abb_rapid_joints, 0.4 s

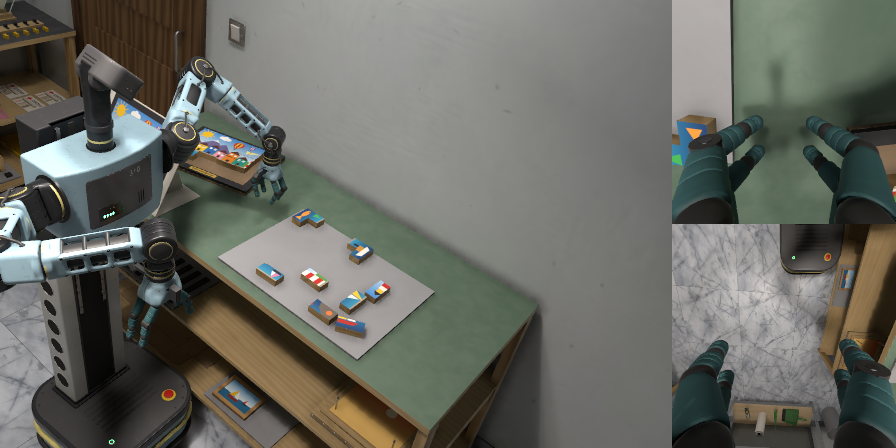R joints 113 47 -97 101 -73 97 144, 461 -192 290, 0 0 -100, 0 100 0, 112, tips 19 -66 131, 19 66 131, -19 66 131, -19 -66 131. L joints 61 134 -99 113 -82 55 158, 132 589 72, -1 1 -100, -100 -5 1, 44, tips 18 31 131, 19 -30 131, -19 -30 132, -19 30 131. Torso joints 700. Base. Camera 1185 -836 1301, -38 71 -59, 81 56 15
T_ROB_R: MoveAbsJ [113.4,47.4,-97.4,101.1,-72.6,96.7,143.7], vmax, fine, tool0;
T_ROB_R: g_MoveTo 111.7;
T_ROB_R: Set_thumb [18.6,-65.9,131.2];
T_ROB_R: Set_index [18.6,65.7,131.2];
T_ROB_R: Set_middle [-18.6,65.7,131.2];
T_ROB_R: Set_ring [-18.6,-65.7,131.2];
T_ROB_L: MoveAbsJ [60.9,133.6,-99.5,112.6,-82.4,54.7,157.9], vmax, fine, tool0;
T_ROB_L: g_MoveTo 43.9;
T_ROB_L: Set_thumb [18.4,30.6,131.2];
T_ROB_L: Set_index [18.6,-29.5,131.3];
T_ROB_L: Set_middle [-18.6,-29.7,131.5];
T_ROB_L: Set_ring [-18.6,30.0,131.3];
Set_torso [700.2];
Set_base [0.0,0.0,0.0];

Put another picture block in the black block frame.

T_ROB_R: MoveAbsJ [113.4,47.5,-97.4,101.2,-72.6,96.7,143.8], vmax, fine, tool0;
T_ROB_L: MoveAbsJ [59.4,115.7,-87.4,118.7,-90.4,61.9,157.8], vmax, fine, tool0;
T_ROB_L: g_MoveTo 44.6;
T_ROB_L: Set_thumb [18.4,30.9,131.2];
T_ROB_L: Set_index [18.6,-30.2,131.4];
T_ROB_L: Set_middle [-18.6,-30.2,131.7];
T_ROB_L: Set_ring [-18.6,30.5,131.5];
Set_base [0.2,0.0,0.0];
